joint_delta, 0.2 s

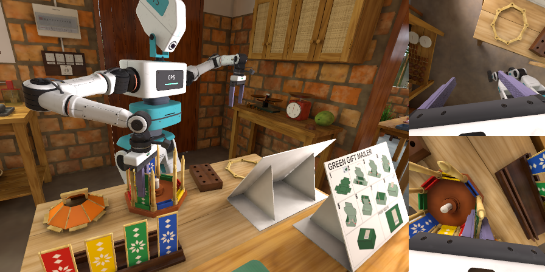R joints 68 82 -83 115 -99 79 17, 364 -399 89, 0 -1 -100, 30 -95 1, 11. L joints -15 109 29 117 -68 93 -145, 350 375 300, 0 0 -100, 0 -100 0, 128. Torso joints 370. Base. Camera 849 -808 538, -48 80 -35, 84 53 6

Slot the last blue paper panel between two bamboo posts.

R502501502501502503500521 B500500500
